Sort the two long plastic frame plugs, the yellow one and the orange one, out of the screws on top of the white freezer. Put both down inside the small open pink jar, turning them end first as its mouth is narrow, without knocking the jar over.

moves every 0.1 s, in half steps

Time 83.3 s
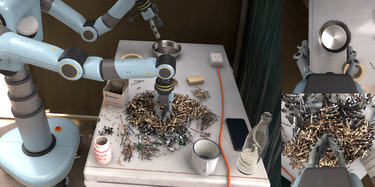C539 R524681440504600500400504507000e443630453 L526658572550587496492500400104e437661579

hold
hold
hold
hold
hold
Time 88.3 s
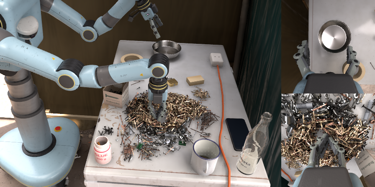C539 R518681441504600500400504506002e439641452 L526658572550587496492500400104e437661579

R508508499
R506508501
R504510502
R502510502
hold
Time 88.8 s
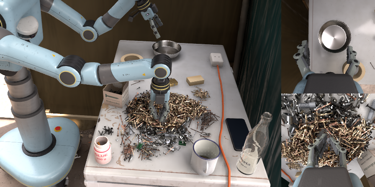C539 R520681441504600500400504506013e441638453 L526658572550587496492500400104e437661579

R500508502
hold
hold
hold
hold
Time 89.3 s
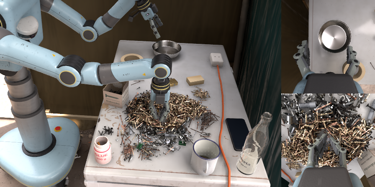C539 R520681441503600500400503506013e441638453 L526658572550587496492500400104e437661579

hold
hold
hold
hold
hold
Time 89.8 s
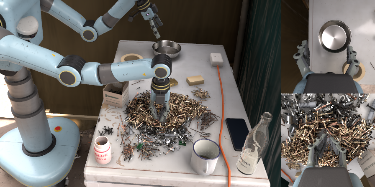C539 R520681441503600500400503506013e441638453 L526658572550587496492500400104e437661580

hold
hold
hold
hold
hold
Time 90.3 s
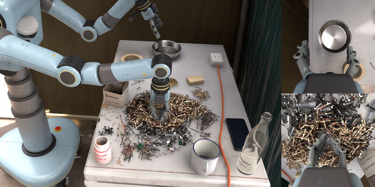C539 R520681441503600500400503506013e441638453 L526658572550587496492500400104e437661580

hold
hold
hold
hold
hold
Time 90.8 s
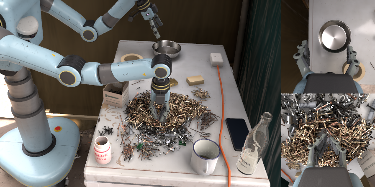C539 R520681441503600500400503506013e441638453 L526658572550587496492500400104e437661580

hold
hold
hold
hold
hold
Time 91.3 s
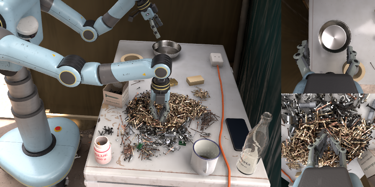C539 R520681441503600500400503506013e441638453 L526658572550587496492500400104e437661580

hold
hold
hold
hold
hold
